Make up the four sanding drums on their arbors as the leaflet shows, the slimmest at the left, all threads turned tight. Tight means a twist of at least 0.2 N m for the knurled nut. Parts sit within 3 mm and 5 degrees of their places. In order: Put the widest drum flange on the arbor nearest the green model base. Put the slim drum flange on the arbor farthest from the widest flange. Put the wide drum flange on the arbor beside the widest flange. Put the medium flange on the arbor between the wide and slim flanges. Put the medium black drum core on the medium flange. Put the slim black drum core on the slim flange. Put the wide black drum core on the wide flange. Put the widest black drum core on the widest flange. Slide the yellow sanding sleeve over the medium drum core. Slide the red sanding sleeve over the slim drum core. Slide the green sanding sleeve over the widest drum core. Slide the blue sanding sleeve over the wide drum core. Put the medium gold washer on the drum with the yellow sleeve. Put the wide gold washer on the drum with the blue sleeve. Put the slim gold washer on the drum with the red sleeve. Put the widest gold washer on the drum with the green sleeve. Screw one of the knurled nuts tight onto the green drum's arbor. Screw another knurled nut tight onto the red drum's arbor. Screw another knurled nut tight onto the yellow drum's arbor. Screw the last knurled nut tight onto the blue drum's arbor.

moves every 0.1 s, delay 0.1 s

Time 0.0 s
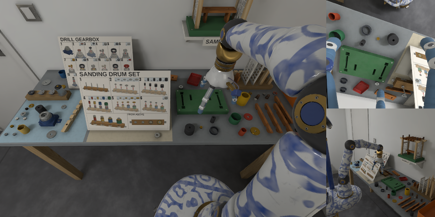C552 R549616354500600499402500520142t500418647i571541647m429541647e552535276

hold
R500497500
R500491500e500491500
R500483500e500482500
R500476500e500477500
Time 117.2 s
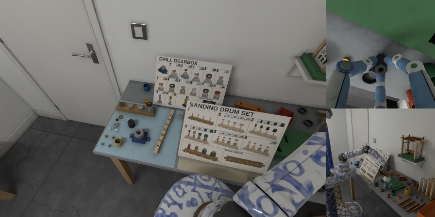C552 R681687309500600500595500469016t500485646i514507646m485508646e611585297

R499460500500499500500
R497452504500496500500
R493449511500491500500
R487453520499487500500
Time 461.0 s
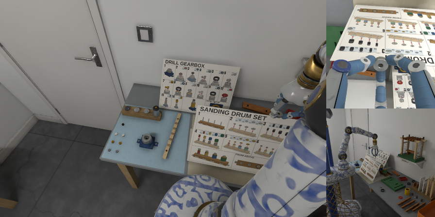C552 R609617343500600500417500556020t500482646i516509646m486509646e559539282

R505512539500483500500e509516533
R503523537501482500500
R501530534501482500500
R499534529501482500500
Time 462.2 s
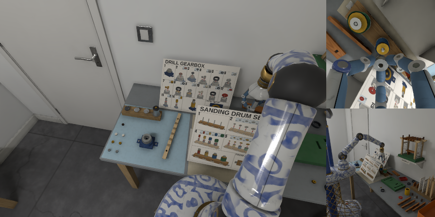C552 R606655374500600500401500483020t500481646i516509646m486509646e570559310

R498508500500497500500
Rt500517491i478485486m519488488
Rt500516492i480486487m517489489
hold
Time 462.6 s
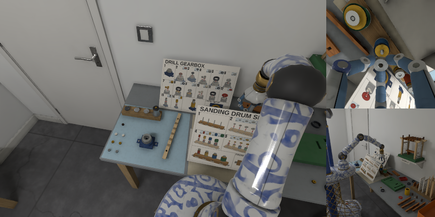C552 R605658374500600500402500479020t500481646i517509646m486509646e570559311

R500500500500497499500
R500502500501493499500
R499504500501489500500
R499505500500485500500
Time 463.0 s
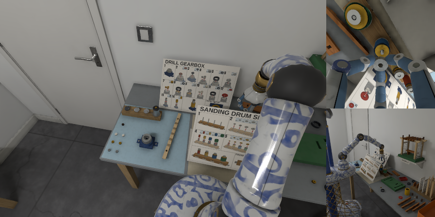C552 R605659374501600501404501472021t500481646i517509646m485508646e571559310

R499506499499483500500
R499506499500482500500
R498506500500482500500t501519490i477484485m520488487e501502501
R498506500500483500500t501521489i475483483m523486485
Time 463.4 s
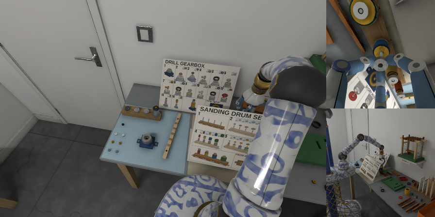C552 R605662374500600500414500449021t500481646i517509646m485508646e572560311

R499507500500484500500t501523487i472482480m525485483
R500509500500486500500
R500511500500491500500t501523487
R499511500t501518491i479485486m519489489
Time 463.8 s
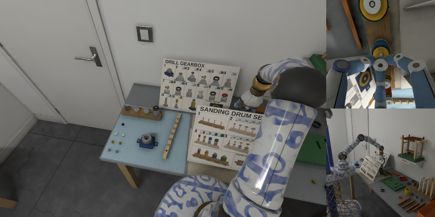C552 R604665374500600500427500432020t500481646i516509646m486508646e574561311

R499510500t501516492i480486487m517489490
R500509500t501517492
R500507500t501517492
R500504500t501518491i478485486m519488488
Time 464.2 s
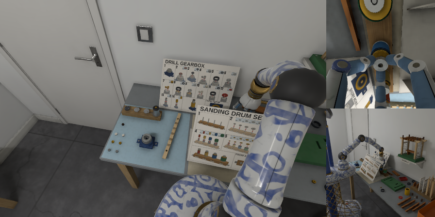C552 R604669374500600500428500431021t500481646i517509646m485509646e574563312

Rt501518491
Rt501520489i476483483m522487486
Rt501521489i475483482m523486485
R500501501500513500500t501523487i472481479m525485482
R500501501501536500500t501523487
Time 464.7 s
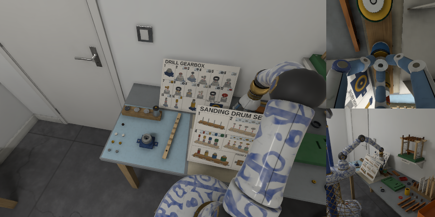C552 R604670374500600500427500432020t500481646i517509646m486509646e574563313

R501501500501554500500t501523487i472482480
R501501500500560500500t501523487m524484483
R501501500500562501500e483504510
R501501500501561501500
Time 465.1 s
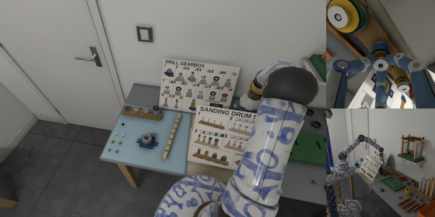C552 R604670374500600500400500501020t500481646i517508646m486509646e568564316

R501500500501561500500
R501501500500561500500
R501501500500562501500
R501501499501561501500e484506509
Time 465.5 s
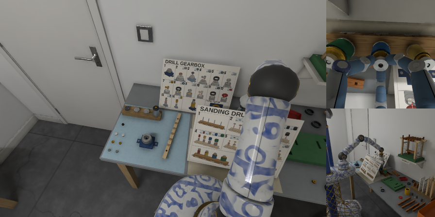C552 R605670374500600500439500579020t500481646i517508646m486509646e562565319

R501501499501560500500
R500501499500561500500
R500501499500562500500
R500501499501561500500
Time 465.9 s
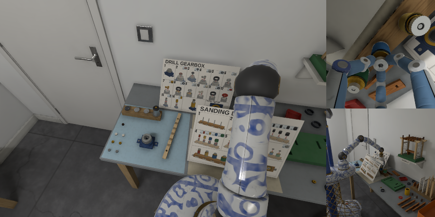C552 R605670374500600500523500597020t500482646i517509646m486509646e556568322

R499501499501560500500
R499501499500561501500e484510508
R499501499500561501500
R499501499500561500500t501523488i471483480m523483484
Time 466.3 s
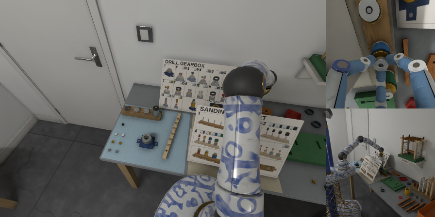C552 R605670374500600500590500543020t500482646i517509646m486509646e550572325

R499501499500561500500t501523488
R498501499501561500500t501523488e485512508
R498501499501561500500t501523487i471482479m524484483
R498501499500561500500
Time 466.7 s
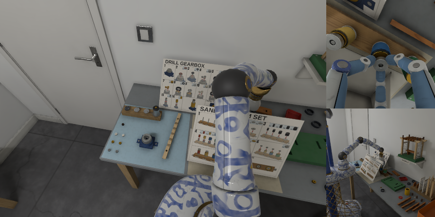C552 R605670374500600501590500457020t500482646i516509646m486508646e544576328

R498501500500561501500
R498501500500560500500t501523488i472482480e489515507
R498501500500560500500t501523488
R498501500500561500500t501523487
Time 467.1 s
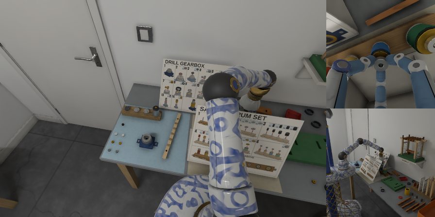C552 R604670374501600501525500403020t500482646i517509646m486509646e540582331

R498502500501562501500t501523487m523484484e492515506
R499502500501561501500t501523487i471483480
R499501500500548501500t501523487i471483479
R499501500499524500500t501523487
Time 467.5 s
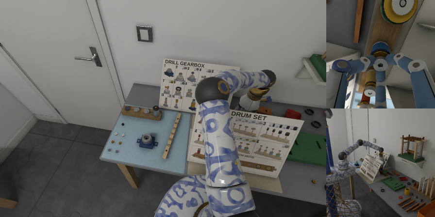C552 R605670374500600501441501419020t500481646i517508646m486508646e537586332

R499501500499507500500t501523487
Rt501523487i471483480
Rt501523487m522484484
Rt501512494i484491491m512492493
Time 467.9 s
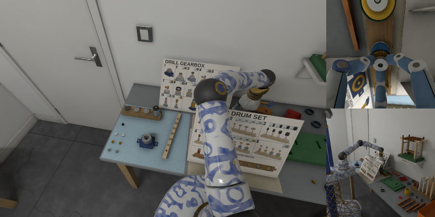C552 R604670374501600500431501427020t500481646i517508646m486508646e537587333

Rt500499500i499500500m501500500
Ri501500500m499501500
R499502500t500499500i501501500m499501500
Rt500499500i501501500m498501500
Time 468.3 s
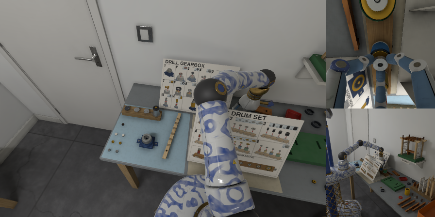C552 R604670374501600500431501427025t500478646i519509647m485509646e537587333

Rt500498500i501501500m498501500
Rt500497499i502502499m497502500
Ri502502499
Rt500499500m496502500
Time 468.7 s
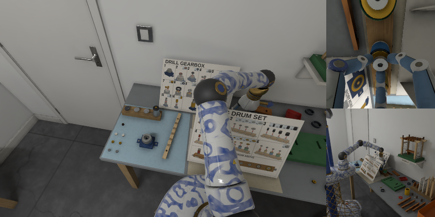C552 R604670374500600500432500427030t500476646i521511646m482511646e537587333

Ri501501500
R501499500500486500500t500500501
R502499499500463500500m498501501e505493498
R502499499500446500500t500499500
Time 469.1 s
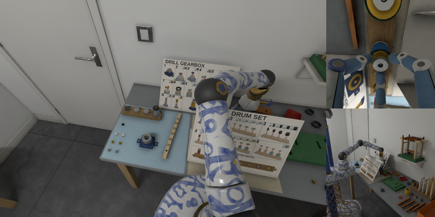C552 R605670374500600500451500413033t500475647i522512646m479512646e538586332

R501499500500439500500
R500499500500439500500e508489496
R501499500500440500500
R500499500499438500500
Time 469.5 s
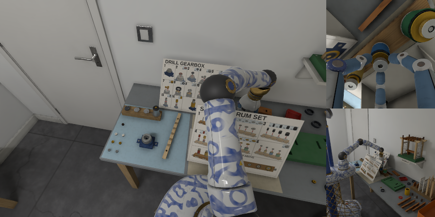C552 R605670374500600501537501407035t500474646i522512646m478512647e542581330

R501499500499439499500
R500499500500440500500e508488494
R500499500500439500500
R500500500500440500500
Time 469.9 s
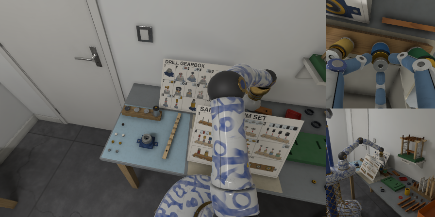C552 R605670374500600500595500469035t500474646i522512646m478512647e546576328

R500499500500439500500
R500499500499439500500
R500499500499438499500e511491493
R500499500500439500500
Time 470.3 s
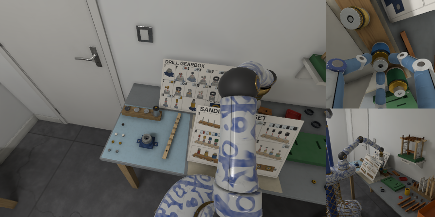C552 R605670374501600500583499556035t500474646i522512646m478512647e551571325

R500499500500440500500
R501499499499440500500
R501499500499439499500e512494494
R500499500499439500500
